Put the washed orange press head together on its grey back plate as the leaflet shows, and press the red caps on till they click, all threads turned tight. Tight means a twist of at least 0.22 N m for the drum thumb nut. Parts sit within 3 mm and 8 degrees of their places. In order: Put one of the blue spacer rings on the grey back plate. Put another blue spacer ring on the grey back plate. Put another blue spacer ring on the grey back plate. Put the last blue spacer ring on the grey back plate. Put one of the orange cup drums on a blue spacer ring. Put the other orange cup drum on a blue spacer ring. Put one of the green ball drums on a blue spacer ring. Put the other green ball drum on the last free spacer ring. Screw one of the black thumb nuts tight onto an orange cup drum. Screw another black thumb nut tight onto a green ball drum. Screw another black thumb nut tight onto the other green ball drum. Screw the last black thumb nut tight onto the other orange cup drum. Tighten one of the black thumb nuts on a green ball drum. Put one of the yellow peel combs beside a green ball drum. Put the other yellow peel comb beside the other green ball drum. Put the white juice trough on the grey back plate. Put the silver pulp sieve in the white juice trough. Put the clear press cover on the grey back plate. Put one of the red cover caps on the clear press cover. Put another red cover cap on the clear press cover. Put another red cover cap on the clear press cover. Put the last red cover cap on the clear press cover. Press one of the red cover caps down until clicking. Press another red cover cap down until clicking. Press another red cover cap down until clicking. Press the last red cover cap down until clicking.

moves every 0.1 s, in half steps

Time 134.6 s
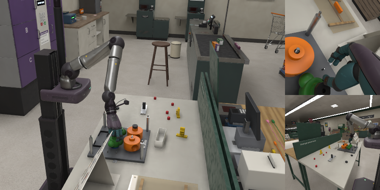C524 R472712583499600500539501408033t520526624i523574625m507573625r490541564l478540558e463598668

R467498529499434497500t493495500r500500502l501500501e530554517
R480500544499434497500t495491501e522540510
R493502553499432497500t498489501e516530504
R508502555500432500500t501490501e510518499
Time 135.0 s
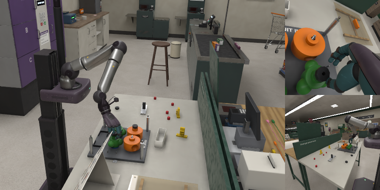C524 R468712589500600500575500433037t509521624i523574625m507573625r490541566l479540559e467605670

R521500551500434500500t504492501e504512493
R533500542500436500500t506496501e505512491
R540498530501436498500t505500500e505510482
R543498518501436498500t503502500e507514472
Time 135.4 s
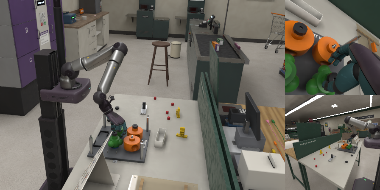C524 R474712597500600499594500467044t515514625i523574625m507573625r490541566l479540559e468607669

R544498504501434498500t502505499e508516461
R535500488500434500500t501505500e509522448
R522500473500434500500t499507499e510528434
R500500468500436500500t497507499e506530425
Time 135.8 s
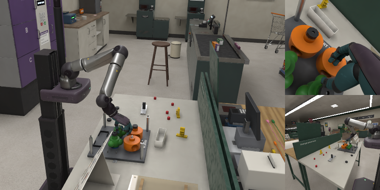C524 R480712596500600499600500505037t521521624i523574625m507573625r490541566l479540559e469611662

R477500468502436501500t494503499e504530424
R459500479503436499500t493499500e502528432
R448500491503434499500t494494501
R445502508500434500500t497491502
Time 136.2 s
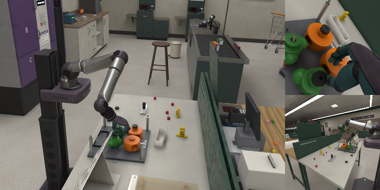C524 R475712593500600500591500542031t511528623i523574625m507573625r490541566l479540559e470615651

R446502522500434500500t501489502
R453502538500436500500t504490502
R464500546502436501500t507494501
R479500553502436501500t508499501
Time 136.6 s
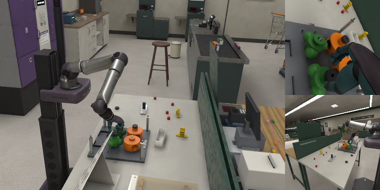C524 R467713598500600500568500573045t511513625i523574625m507573625r490541566l479540559e470617648

R493500553502434501500t507503501
R508500546500434500500t506506500e511518536
R523500536500434500500t503508500
R529500514500436500500t500506499
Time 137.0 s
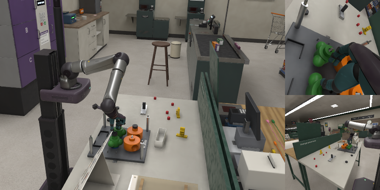C524 R469713606500600500535500594041t522517625i523574625m507573625r490541566l479540559e471619654

R529500494500436500500t496506499e502510497
R519500471500434500500t494503499e497502473
R506500457500434500500t492499500e497506466
R489500450500434500500t493495500
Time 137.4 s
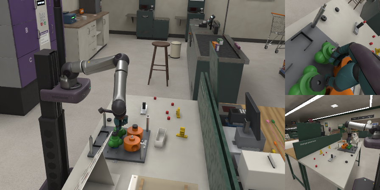C524 R472713602500600500497500600030t515528623i523574625m507573625r490541566l479540559e472620652

R473502450500434500500t496492501
R459502458500434500500t499490501
R449500468498436499500t503491502
R443500483498436499500t506494501
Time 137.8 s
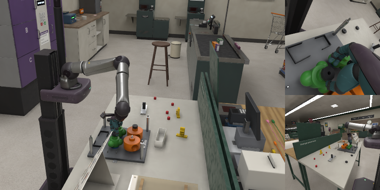C524 R466713596500600500460500591042t508516624i523574625m507573625r490541566l479540559e472623650

R442500497500436500500t508499501
R446500510499434502500t508503500
R455500523499434502500t506507500
R472500532499434502500t503509500e507506585
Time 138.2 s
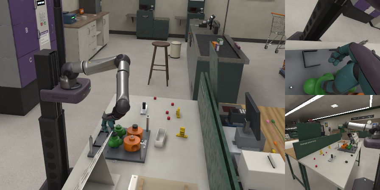C524 R457713597500600500428500570045t519513625i523574625m507573625r490541566l479540559e473623657

R494500535500434500500t500510500e505510593
R515500527500434500500t496509499
R532500512500434500500t494505499
R541502493498434499500t493500500
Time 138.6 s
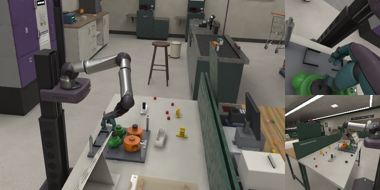C524 R459713601500600501407499538030t518529623i523574625m507573625r490541566l479540559e473624671

R541502477498434499500t494496501
R535502463498434499500t496492501
R527502453498438499500t499489501
R517500462498456499500t502489501
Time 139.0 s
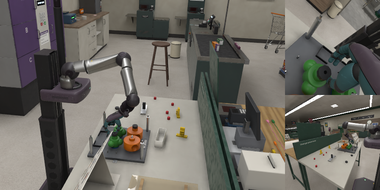C524 R464713597500600501400500505034t509524623i523574625m507573625r490541566l479540559e473625676

R508500474498476499500t505492501
Rt507496501
Rt505500501
Rt502503500
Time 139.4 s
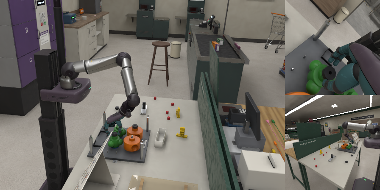C524 R465713594500600500400500494041t516517625i523574625m507573625r490541566l479540559e473625676

Rt500504500
R497500494
R492498482t499504500
R484498472t500504499
R476498470
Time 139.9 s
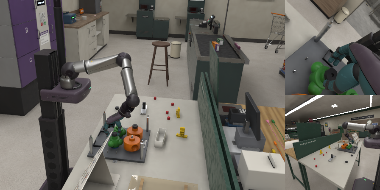C524 R465713591500600500400500494043t513516625i523574625m507573625r490541566l479540559e473625675

R466500476t502506499
R456498484t502508499
R453498498t501510499
R454498513t499511499
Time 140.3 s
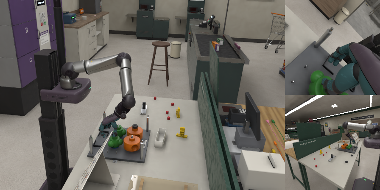C524 R458713589500600500400500495039t518520624i523574625m507573625r490541566l479540559e473624673

R465500528t497509499
R479500541t496505499
R497500545t498498500
R514500540t499495501
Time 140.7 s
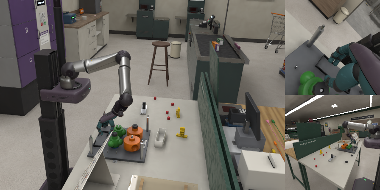C524 R455713595500600500400500494033t515525624i523574625m507573625r490541566l479540559e472623678

R527500529t500495501
R536500518t500494501
R547502499t500493501
R560502476t501491501
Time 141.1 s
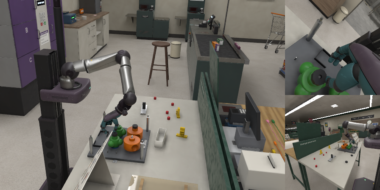C524 R460713599500600500400500494034t514525624i523574625m507573625r490541566l479540559e472623681

R554500466t502492501
R535500472t504493501
Rt502499500
Rt500502500
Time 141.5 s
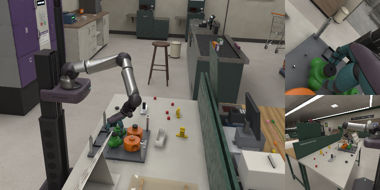C524 R467713594500600500400500494042t515517625i523574625m507573625r490541566l479540559e473625676

R498498499t500503500
Rt500503500
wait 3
R499500497
hold
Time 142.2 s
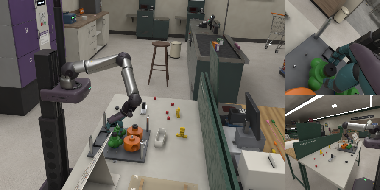C524 R468713594500600500400500494038t516520625i523574625m507573625r490541566l479540559e473625676

hold
hold
R496498500t499506500i500495500m500495500
R496498500500498500500
R496498500i500495500m500495500
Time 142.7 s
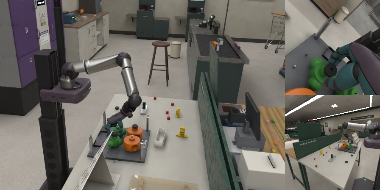C524 R468713594500600500400500494033t515523625i523571625m507571625r490541566l479540559e473625676

R496500500500500500500t500502500i500495500m500495500
Rt500500499i500495500m500495500
R498500499500508500500t500502500i500499500m500499500
R498500499500542500500t501514497i500496499m500496498r500500499
